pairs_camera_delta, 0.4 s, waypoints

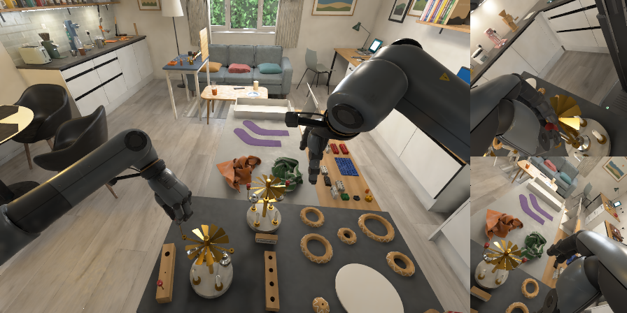R 175 9 488, 0 79 62, 17 -61 78, 96, tips 17 -13 122, 29 106 123, 6 107 125, -18 107 121. L -160 168 577, 3 81 59, -86 -27 42, 6, tips 17 -34 123, 24 -57 124, 6 -56 124, -14 -42 56. Base. Camera 792, 0 -79 -62

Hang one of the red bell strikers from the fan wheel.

R: position x=+0 y=+0 z=+0 | L: position x=+2 y=+5 z=+4 rotation rx=+0.2 ry=-0.2 rz=+0.3 grip=-6 thumb thumb_x=+1 thumb_y=-15 thumb_z=-5 index index_x=-1 index_y=+7 index_z=-3 middle middle_x=+0 middle_y=+7 middle_z=-4 ring ring_x=+0 ring_y=+0 ring_z=+0 | base forward=+0 left=+0 turn_left=+0.0
